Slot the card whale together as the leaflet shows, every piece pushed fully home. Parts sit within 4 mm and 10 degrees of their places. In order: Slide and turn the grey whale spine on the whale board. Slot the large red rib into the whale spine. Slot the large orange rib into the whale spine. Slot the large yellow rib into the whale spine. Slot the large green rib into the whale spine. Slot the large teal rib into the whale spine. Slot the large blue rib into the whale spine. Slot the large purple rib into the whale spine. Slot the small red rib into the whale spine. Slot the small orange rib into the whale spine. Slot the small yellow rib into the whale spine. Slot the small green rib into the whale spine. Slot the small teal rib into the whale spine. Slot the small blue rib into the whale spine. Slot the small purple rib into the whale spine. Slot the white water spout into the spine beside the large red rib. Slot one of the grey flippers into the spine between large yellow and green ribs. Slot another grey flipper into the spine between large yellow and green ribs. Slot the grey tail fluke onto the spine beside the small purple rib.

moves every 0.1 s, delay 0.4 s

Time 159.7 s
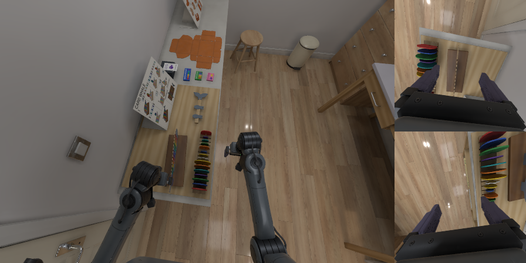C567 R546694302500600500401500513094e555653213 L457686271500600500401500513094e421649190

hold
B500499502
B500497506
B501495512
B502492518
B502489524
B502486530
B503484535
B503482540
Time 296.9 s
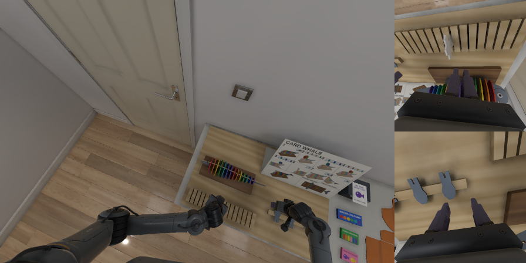C567 R618742237501600503407500536050e588638171 L533724246521594529415503553011e438647228

L500500500
hold
hold
hold
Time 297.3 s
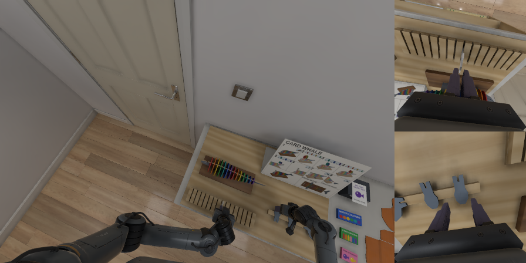C567 R621743234500600500407500536050e590637172 L535726238513594531407501536011e445647226

hold
L500508501
L500515502500501500500
L500517501
L500517500
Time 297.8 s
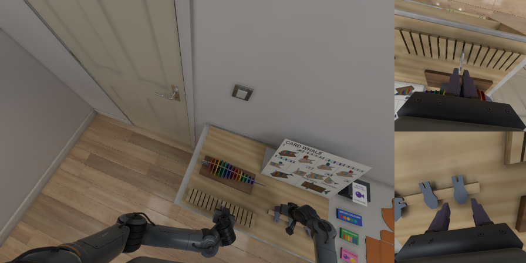C567 R621743234500600500407500536050e590637172 L536726238512594531407500536011e445647226

L499513500
L500508500
L500504500
hold
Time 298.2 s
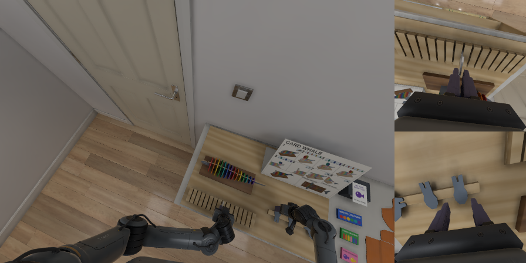C567 R621743234500600500407500536050e590637172 L536732238512594531407500537011e447647223

hold
L500500500500500500489
hold
hold
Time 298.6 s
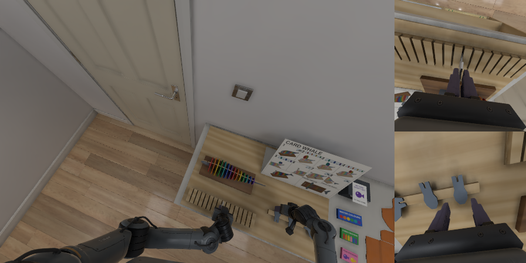C567 R621743234500600500407500536050e590637172 L535735238513594531407500537011e448647222

hold
hold
hold
hold
hold
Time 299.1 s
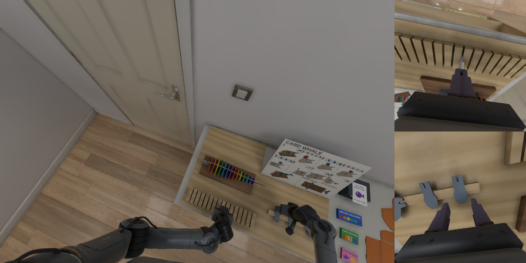C567 R621743234500600500407500536050e590637172 L535736238513594531407500537003e448647222

L500491500
L500482501
L500479505
L500479511
L497472521
L492465530
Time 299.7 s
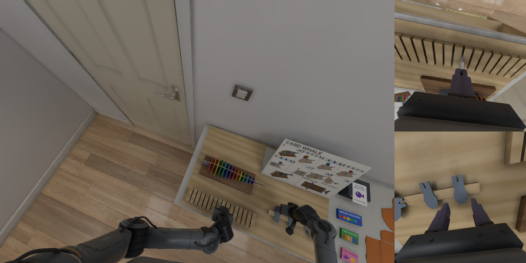C567 R621743234500600500407500536050e590637172 L536733238513594531407500537003e446647223

L485465535
L480468537
L477472539
L476475541
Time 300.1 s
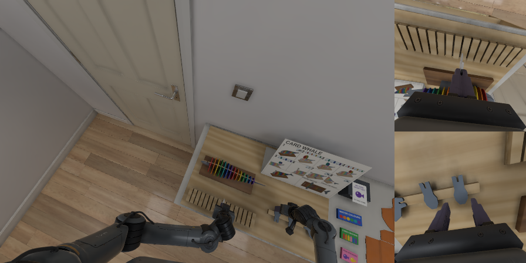C567 R621743234500600500407500536050e590637172 L535721245513594531407500537003e441647230

L476478543
L478482545
L481486547
L486489548
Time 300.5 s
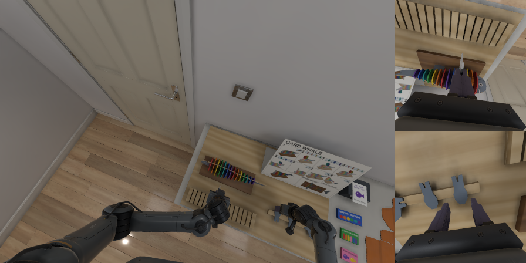C567 R621743234500600500407500536050e590637172 L526707262513594531407500537003e430646234

L493494547
L500499543
L503501528
L503501514
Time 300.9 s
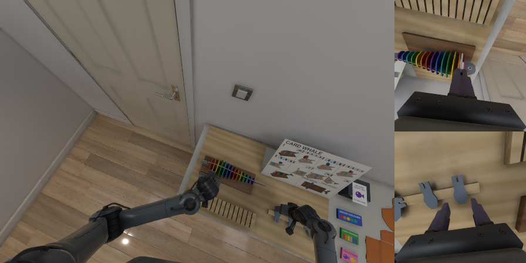C567 R621743234500600500407500536050e590637172 L516700282513594531407500537003e428646229

L502501505
hold
hold
hold
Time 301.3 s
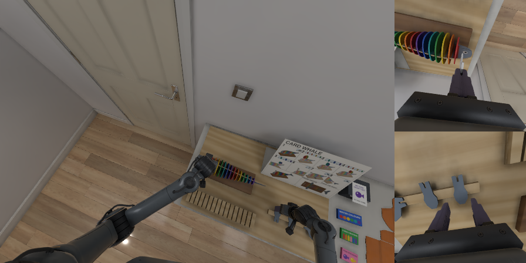C567 R621743234500600500407500536050e589637172 L516699298513594531407500537003e435647230

hold
L499503501
L499507501500501500500
L500511500
L500513500
L500515500
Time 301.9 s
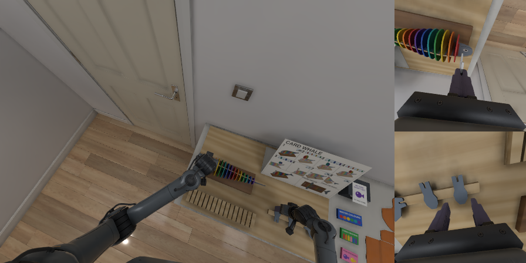C567 R621743234500600500407500536050e590637172 L516699298513594531407500537003e435647230

L500516500
L500515499
L500512500
L500509499
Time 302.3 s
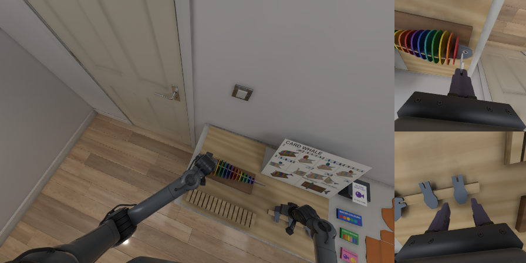C567 R621743234500600500407500536050e590637172 L516704299513594531407500538003e436647229

L500506500499500500510
L500503500500500500508
L500502500500500500500
L500502500
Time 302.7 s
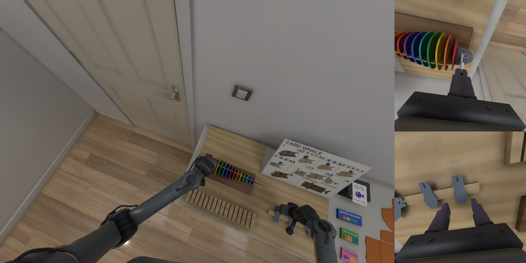C567 R621743234500600500407500536050e590637172 L516710299513594531407500538003e437647228

hold
hold
hold
hold
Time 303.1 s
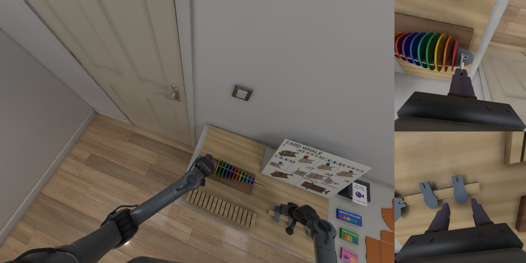C567 R621744234500600500407500536050e590637172 L516711299513594531407500538011e437647228

L500491500
L500481500500502499500
L501477500501510498500
L501478501502519496500
L498484503502526494500e504502474
